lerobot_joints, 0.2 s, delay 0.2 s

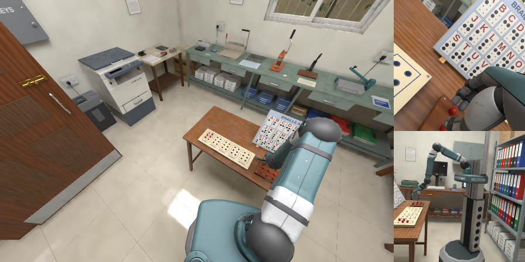R joints 23 59 114 -30 1, 531 -188 89, 0 0 -100, 91 -40 0, 22, tips 15 28 124, 21 65 125, 4 65 126. Torso joints 795. Base. Camera 14 189 962, 62 14 -78, 22 -98 0
{"j1.pos": 23.5, "j2.pos": 58.6, "j3.pos": 113.8, "j4.pos": -29.6, "j5.pos": 0.5, "grip.pos": 23, "thumb_x.pos": 14.6, "thumb_y.pos": 27.9, "thumb_z.pos": 124.1, "index_x.pos": 21.4, "index_y.pos": 65.4, "index_z.pos": 125.1, "middle_x.pos": 3.7, "middle_y.pos": 65.4, "middle_z.pos": 125.7, "t1.pos": 795.2, "forward.pos": 0.0, "left.pos": 0.0, "turn_left.pos": 0.0}

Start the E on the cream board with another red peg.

{"j1.pos": 33.4, "j2.pos": 59.7, "j3.pos": 113.5, "j4.pos": -30.4, "j5.pos": 0.2, "grip.pos": 23, "thumb_x.pos": 14.8, "thumb_y.pos": 28.3, "thumb_z.pos": 124.9, "index_x.pos": 21.3, "index_y.pos": 65.9, "index_z.pos": 126.0, "middle_x.pos": 3.7, "middle_y.pos": 64.6, "middle_z.pos": 125.6, "t1.pos": 795.1, "forward.pos": 0.0, "left.pos": 0.0, "turn_left.pos": 0.0}
